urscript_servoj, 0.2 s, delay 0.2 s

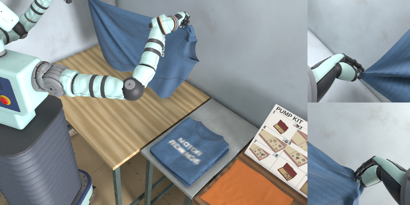R joints 5 92 27 88 77 -55 41, 488 -626 552, 60 -24 -77, 72 -28 64, 0, tips 10 36 102, 16 48 104, 3 49 105. L joints 79 10 -22 86 40 -90 59, 601 -65 548, 60 -23 -77, -72 28 -64, 0, tips 14 -50 97, 20 -52 107, 4 -38 101. Torso joints 340. Base. Camera -671 -836 1174, 69 20 -69, 32 -95 5
servoj([0.0860, 1.6104, 0.4715, 1.5383, 1.3363, -0.9667, 0.7122]) # right
rq_move(254) # right
set_thumb([0.010, 0.036, 0.102]) # right
set_index([0.016, 0.048, 0.104]) # right
set_middle([0.003, 0.049, 0.105]) # right
servoj([1.3838, 0.1777, -0.3911, 1.5078, 0.6938, -1.5699, 1.0218]) # left
rq_move(255) # left
set_thumb([0.014, -0.050, 0.097]) # left
set_index([0.020, -0.052, 0.107]) # left
set_middle([0.004, -0.038, 0.101]) # left
set_torso([0.340])
set_base([0.000, 0.000, 0.0000])

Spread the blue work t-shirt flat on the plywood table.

servoj([0.0855, 1.6116, 0.4721, 1.5439, 1.3324, -0.9697, 0.7201]) # right
rq_move(255) # right
set_thumb([0.016, 0.062, 0.088]) # right
set_index([0.017, 0.029, 0.095]) # right
set_middle([0.004, 0.038, 0.100]) # right
servoj([1.3802, 0.1810, -0.3888, 1.5136, 0.6960, -1.5716, 1.0211]) # left
set_thumb([0.016, -0.062, 0.089]) # left
set_index([0.016, -0.027, 0.094]) # left
set_middle([0.004, -0.036, 0.100]) # left
set_base([0.001, -0.012, -0.2242])
